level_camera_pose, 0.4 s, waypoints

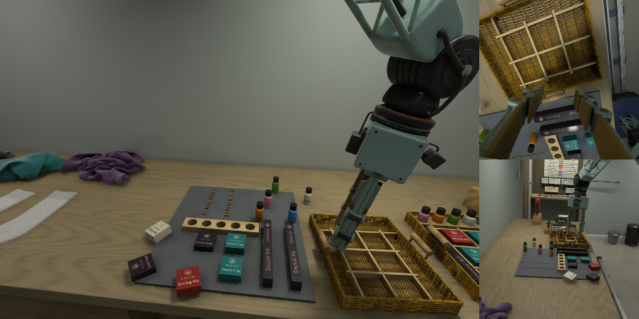R 232 332 419, -17 98 10, -48 1 -88, 66. Base. Camera 442, 1 39 92, 100 -2 0
R558583355483598510452501412066 B500500500

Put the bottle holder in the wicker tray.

R533583364475591532421500439066
